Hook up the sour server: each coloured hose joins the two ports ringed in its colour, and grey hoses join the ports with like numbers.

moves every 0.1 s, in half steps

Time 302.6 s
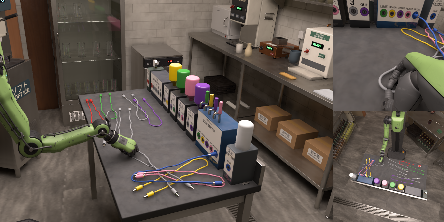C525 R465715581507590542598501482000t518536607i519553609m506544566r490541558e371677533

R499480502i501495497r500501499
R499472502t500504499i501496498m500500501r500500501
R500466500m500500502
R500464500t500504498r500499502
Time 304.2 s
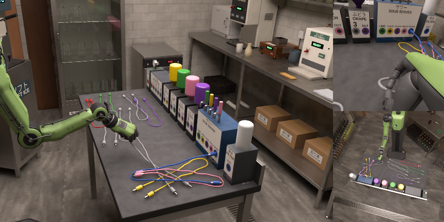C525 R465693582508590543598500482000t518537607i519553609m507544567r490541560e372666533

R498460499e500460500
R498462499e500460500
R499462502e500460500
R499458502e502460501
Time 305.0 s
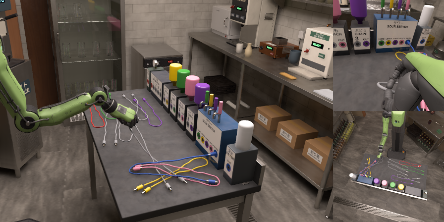C525 R465676582508590543598500482000t518537607i519553609m507544567r490541560e372648533

R500470500e498460499
R500482500e498472499
hold
Rt500504498i500495497
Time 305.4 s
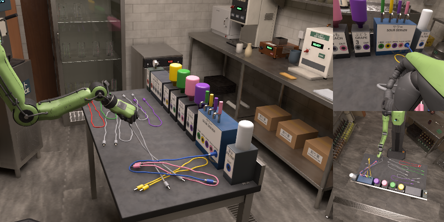C525 R465672582508590543598500482000t518537607i519553609m507544567r490541560e371642533

Rt501505498i501494497m500500499r500500499
R499498502t500505497m500500498
Rr500501498
Rm500500498
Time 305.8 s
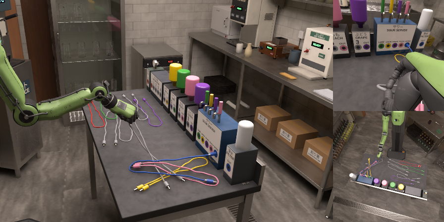C525 R465672582508590543598500482000t518537607i519552609m507544566r490542559e371642533

hold
R496486502494494501500r500500499
R491472506487486501500
R484458509482480502500
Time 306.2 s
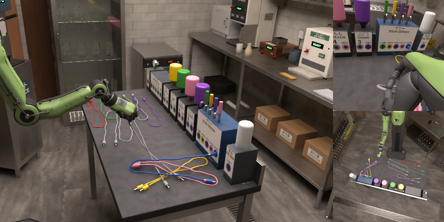C525 R465669582505592539599500487000t518537607i519552609m507544565r490542557e372641534

R479450510481476504500
R475440512482476502500
R472434513484476502500
R471430512489480502500
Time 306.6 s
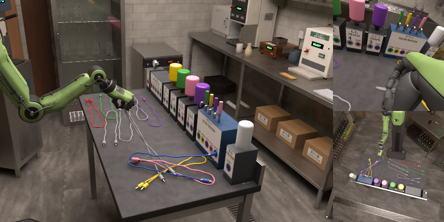C525 R459657584498596527600501504000t518537607i519552609m507544565r490542557e375640539

R471432512493484503500
R471434512496488502500
R472436510499490502500
R472438510499492502500
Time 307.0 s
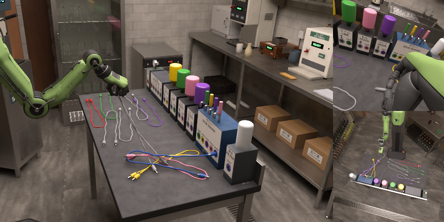C525 R453642586495597523599502514000t518537607i519552609m507544565r490542557e378638544

R472440510502494501500
R473442508503494499500
R476444508503494499500
R476448508505496496500
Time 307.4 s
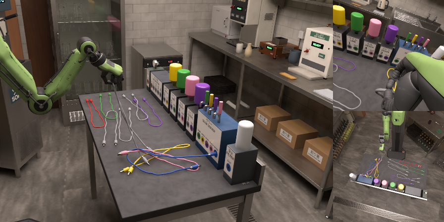C525 R447630587494597524598502518000t518537607i519552609m507544565r490542557e380635548

R477448506507496493500
R481450504507496490500
R486452503507496490500
R492452502505498489500
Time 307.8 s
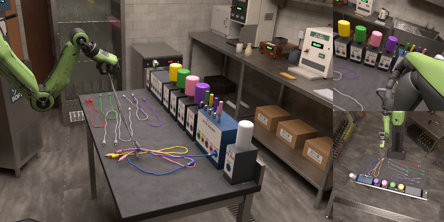C525 R444620588499596528598495521000t518537607i519552609m507544565r490542557e381634552

R496454499505498489500
R497458501505500489500
R497460501505500489500t500506497
R497462501504500491500
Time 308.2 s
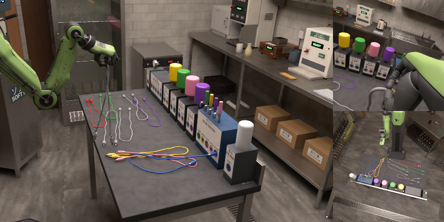C525 R443609588508594532596484521000t518536607i519552609m507544565r490542557e384632553

R497464501504500491500
R500466500504500491500
R500470500504500491500
R498472499504500491500
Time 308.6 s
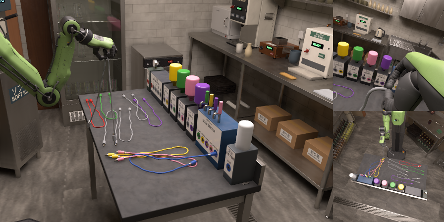C525 R443602588515592535595477521000t518536607i519552609m507544565r490542557e386630555

R496474499503500492500
R497476501504500493500
R497480501503500495500
R498488499
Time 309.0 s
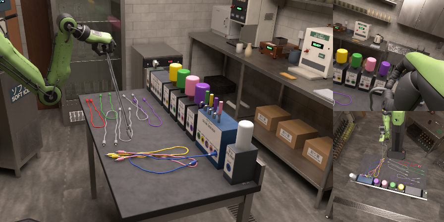C525 R443597588520591538594471520000t518536607i519552609m507544565r490542557e387629556

R500496500
R500498500501500498500
hold
hold
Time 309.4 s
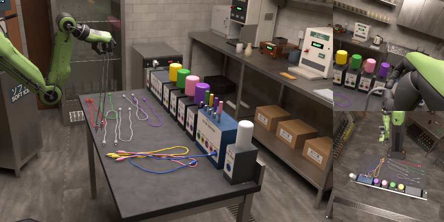C525 R443596588520590538593470520000t518536607i519552609m507544565r490542557e387629556

hold
hold
hold
hold
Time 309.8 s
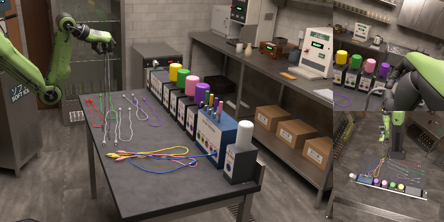C525 R443596588520590538593470520000t518536607i519552609m507544565r490542557e387629556

R500500500
hold
hold
hold
